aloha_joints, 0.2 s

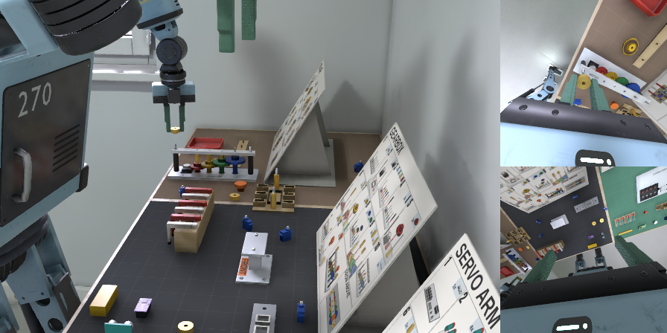R joints 115 14 -69 85 -78 115 -104, 430 -43 478, 0 0 -100, 0 -100 0, 110. L joints 23 126 -82 124 101 -19 106, 85 580 140, 0 0 -100, 92 39 0, 25. Torso joints 503. Base. Camera 650 -871 600, -22 91 -35, 97 24 0
[0.408, 2.206, -1.431, 2.161, 1.761, -0.337, 1.856, 0.22, 2.002, 0.242, -1.209, 1.483, -1.358, 1.999, -1.812, 1.00, 0.503, 0.000, 0.000, 0.000]

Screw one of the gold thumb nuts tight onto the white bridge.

[0.378, 2.174, -1.425, 2.146, 1.718, -0.312, 1.902, 0.12, 2.002, 0.241, -1.210, 1.481, -1.359, 1.999, -1.813, 1.00, 0.503, 0.000, 0.000, 0.000]
